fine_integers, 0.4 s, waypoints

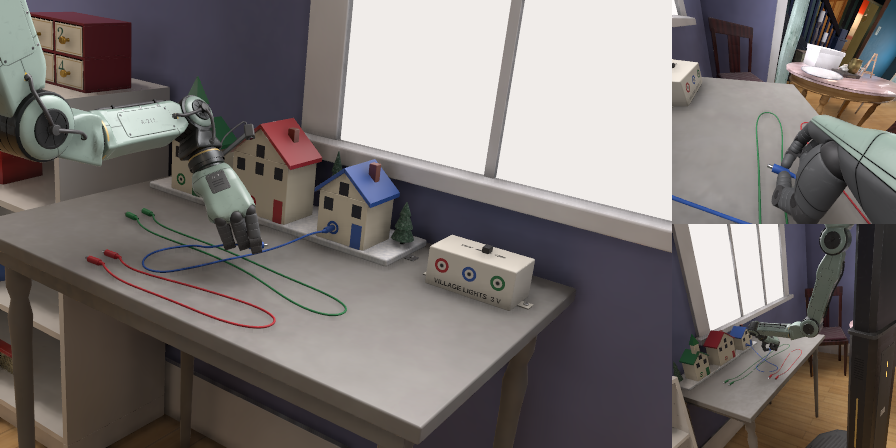R 569 25 826, 35 -8 -93, -30 -95 -3, 0, tips 22 43 128, 25 67 131, 8 54 76, -13 52 67. Base. Camera -141 -1081 1347, 59 73 -33, 79 -60 9
56897,2496,82616,30284,-4733,5752,0,2190,4262,12828,2456,6699,13073,837,5405,7642,-1345,5185,6748,0,0,0

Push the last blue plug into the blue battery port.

61047,-5736,82863,30907,-2431,5993,0,2344,5109,12479,2656,5799,12575,837,5404,7544,-1342,5149,6782,-6,0,1
